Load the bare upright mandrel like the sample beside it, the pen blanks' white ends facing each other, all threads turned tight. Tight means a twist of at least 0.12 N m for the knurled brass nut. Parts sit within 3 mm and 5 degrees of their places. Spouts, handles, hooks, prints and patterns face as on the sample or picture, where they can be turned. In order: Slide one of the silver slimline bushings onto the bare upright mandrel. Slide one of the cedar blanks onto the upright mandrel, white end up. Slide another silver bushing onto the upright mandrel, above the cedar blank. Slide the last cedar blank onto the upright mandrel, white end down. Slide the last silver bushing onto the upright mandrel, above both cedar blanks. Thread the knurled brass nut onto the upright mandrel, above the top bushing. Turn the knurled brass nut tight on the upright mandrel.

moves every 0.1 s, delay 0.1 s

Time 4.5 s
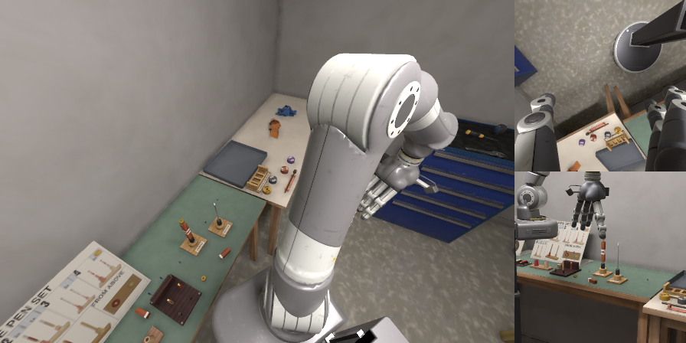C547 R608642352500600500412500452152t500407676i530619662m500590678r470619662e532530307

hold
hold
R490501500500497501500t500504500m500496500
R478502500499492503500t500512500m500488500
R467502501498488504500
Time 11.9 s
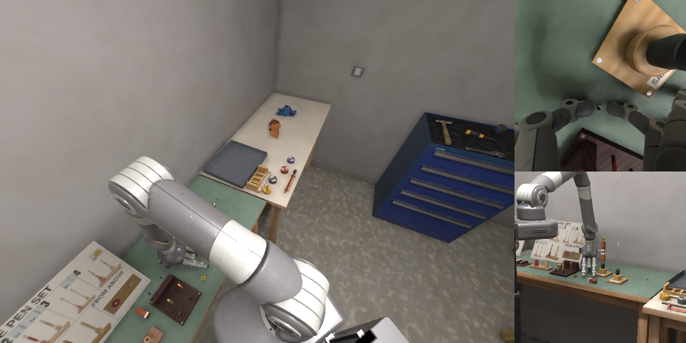C547 R411743333500600500600500506018t500478658i530625657m500520660r470625657e442581316

hold
Rt500504500m500496500
Rm500496501
Rt500503501m500496501
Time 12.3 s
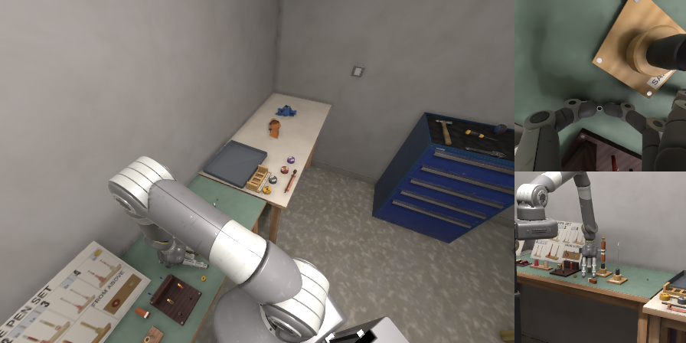C547 R411743333500600500600500506008t500483657i530625657m500514660r470625657e442581316

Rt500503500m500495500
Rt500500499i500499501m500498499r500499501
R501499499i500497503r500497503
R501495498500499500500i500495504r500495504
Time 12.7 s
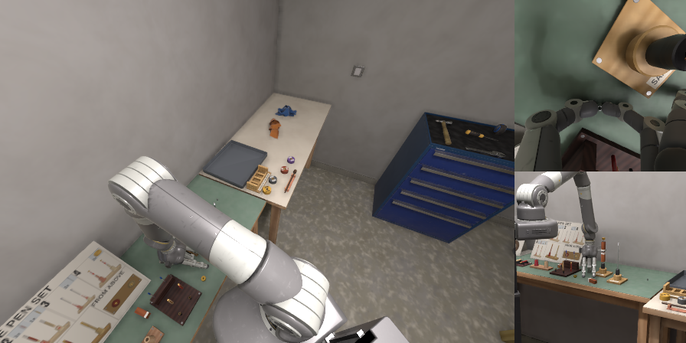C547 R411743333500600500600500506005t500484658i530624657m500512660r470624657e442581316

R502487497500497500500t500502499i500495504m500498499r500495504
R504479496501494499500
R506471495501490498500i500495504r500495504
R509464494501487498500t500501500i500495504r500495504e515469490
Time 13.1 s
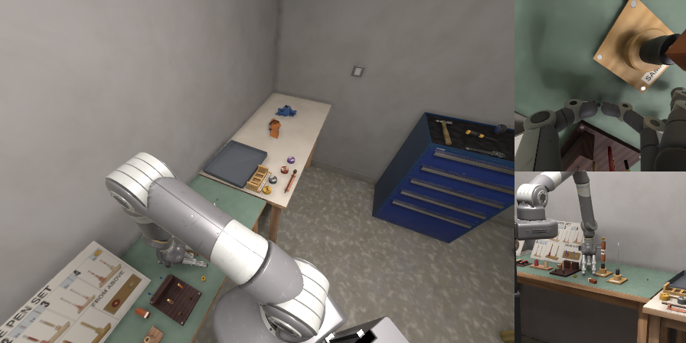C547 R413734331501600501599499515003t500485657i530618662m500511659r470618662e445573312

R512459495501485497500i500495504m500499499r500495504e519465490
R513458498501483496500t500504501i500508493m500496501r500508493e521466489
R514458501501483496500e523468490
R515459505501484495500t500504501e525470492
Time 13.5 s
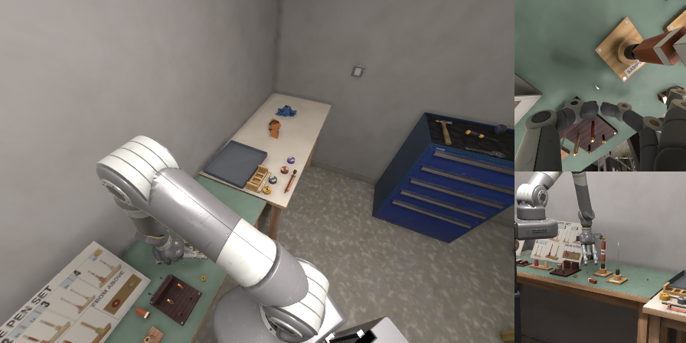C547 R417718330504600503593495536000t500486657i530618663m500509659r470618663e454558307

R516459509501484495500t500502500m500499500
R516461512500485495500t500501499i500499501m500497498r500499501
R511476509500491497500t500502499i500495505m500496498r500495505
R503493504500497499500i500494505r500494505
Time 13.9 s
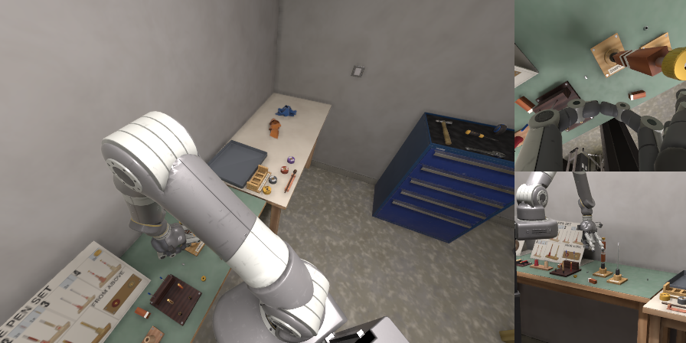C547 R424700334509599506582489556000t500488658i530624658m500508660r470624658e464547305

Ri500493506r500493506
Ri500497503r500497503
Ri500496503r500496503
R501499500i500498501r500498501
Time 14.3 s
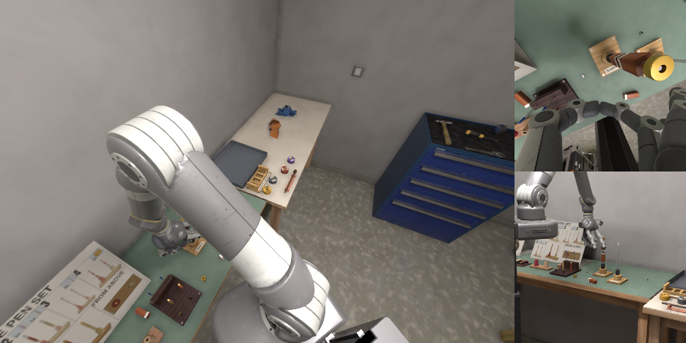C547 R424700334509599506581489557000t500488658i530618663m500508660r470618663e465548305

R502493504t500500499i500499500m500499499r500499500
R505484509500499500500t500495499i500507494m500506499r500507494
R512475516500498500500t500490501i500511492m500511500r500511492
R518468523500496500500t500491501m500511500
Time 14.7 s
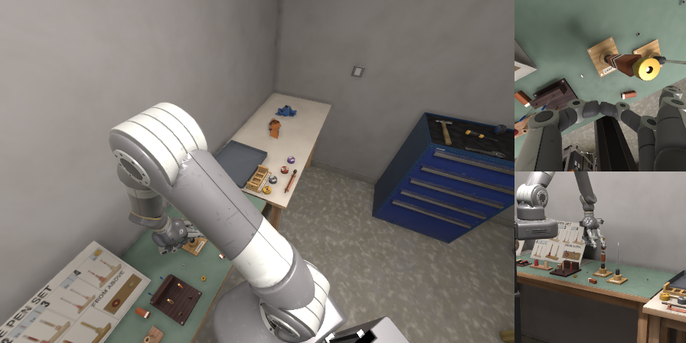C547 R426695336509599507581489558000t500486658i530612667m500510660r470612667e470544305

R521468530500494499500t500493500
R521472535499492499500i500506494r500506494
R519480540499489500500
R517488544498487501500
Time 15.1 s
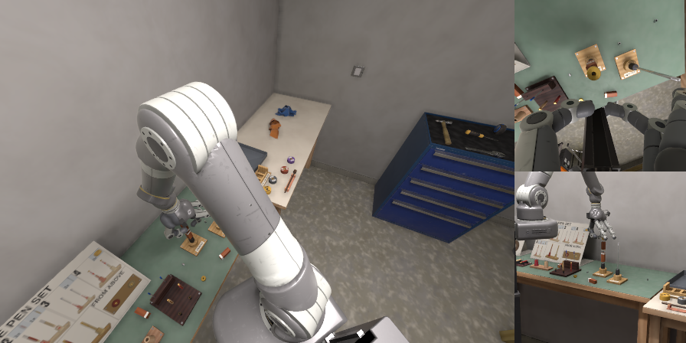C547 R435682350509599507574489566018t500478658i530622659m500519660r470622659e482538308

R513498546498486501500
R507508546498486502500
R501519543497486502500
R497527540497487503500
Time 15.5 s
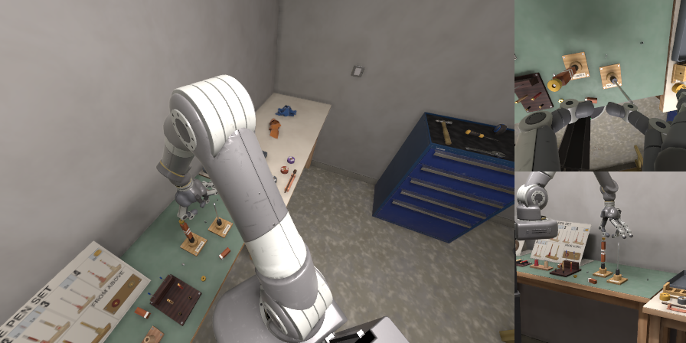C547 R440683370505600505558493581018t500478658i530624657m500519660r470624657e484544321

R494535534498489503500
R491541527498490503500e494533538
R489545518499492502500e492535534
R489548511500494501500e488536527
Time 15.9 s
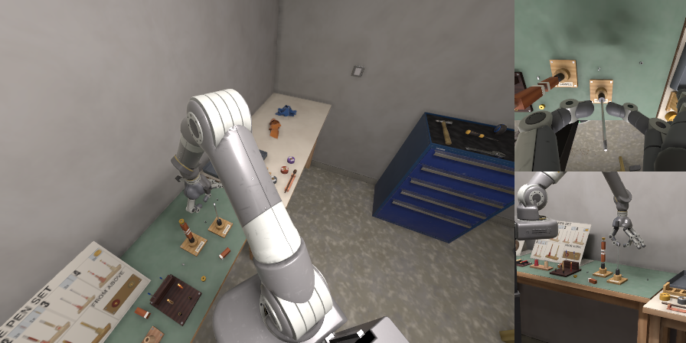C547 R437699384501600501544499590018t500478658i530624657m500519660r470624657e482559338

R490550505500495501500e485536521
R492550501500497501500
R493548498500498501500
R495545497
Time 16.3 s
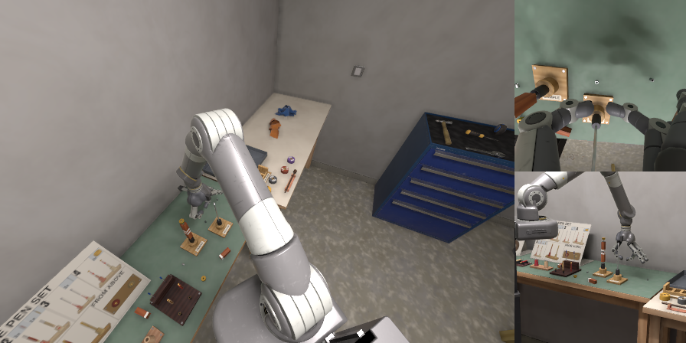C547 R433723386501600499537501593018t500478658i530624657m500519660r470624657e475575347

R497537497
R499528497
R500515499
R500505499
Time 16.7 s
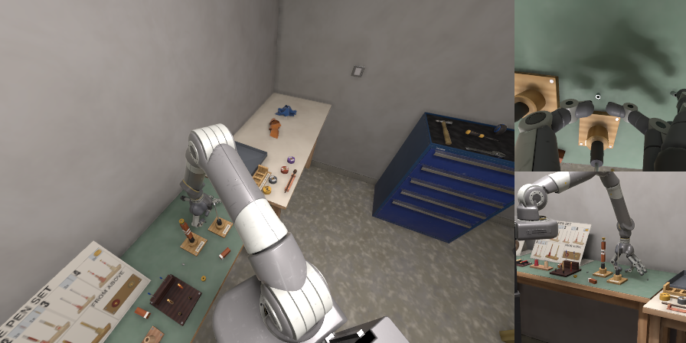C547 R432736385500600499537501593018t500478658i530624657m500519660r470624657e471584349

hold
hold
R499506499
R499511499
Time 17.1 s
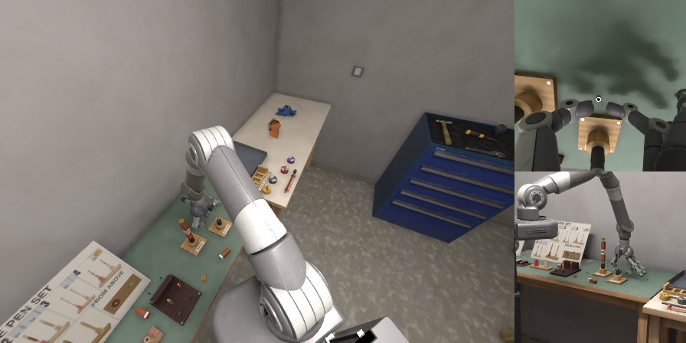C547 R432736385500600500537500593018t500478658i530624657m500519660r470624657e471585349

R499512499
R499510501
R500508500
R501506500
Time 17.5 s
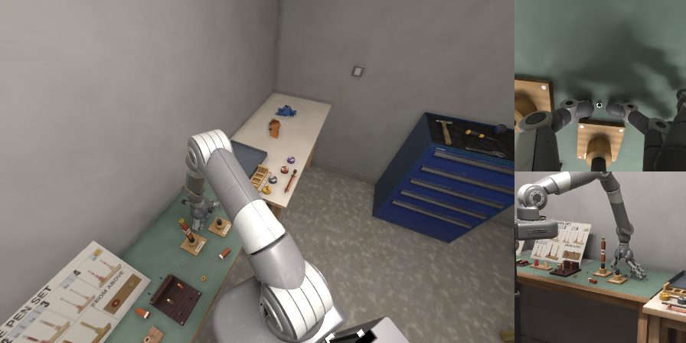C547 R431742385500600500537500593018t500478658i530624657m500519660r470624657e469588350

hold
R500501500
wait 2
Rt500506500m500496500
hold
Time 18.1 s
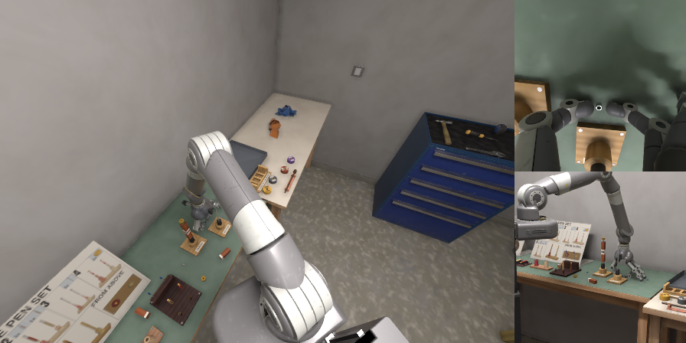C547 R431743385500600500537500593015t500480658i530624657m500518660r470624657e469589350

Rm500495500
Rt500504500m500496500
Rt500503500m500496500
Rm500496501
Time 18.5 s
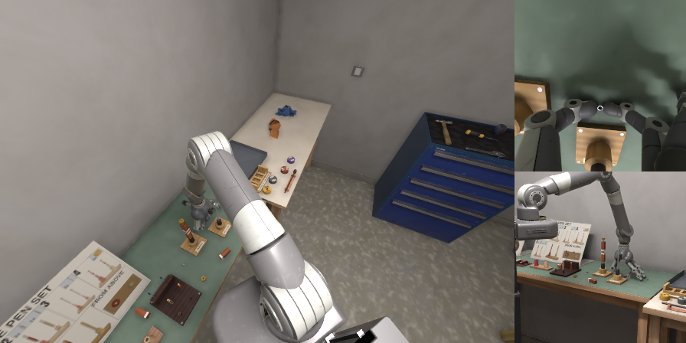C547 R431743385500600500537500593007t500484658i530624657m500514660r470624657e469589351

Rt500499500m500499500
Rt500499499i500498502m500499499r500498502
R500500500t500501499i500497503m500497499r500497503
R500496500i500496504r500496504
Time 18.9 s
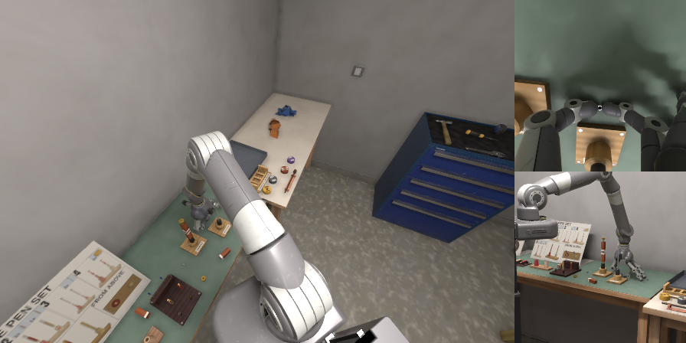C547 R431743385500600500537500593006t500483657i530623658m500513660r470623658e469589350

R501490500i500495504m500498500r500495504
R501482500500499500500i500494505r500494505
R501474499i500493505m500498499r500493505
R502463499500497499500i500495504r500495504
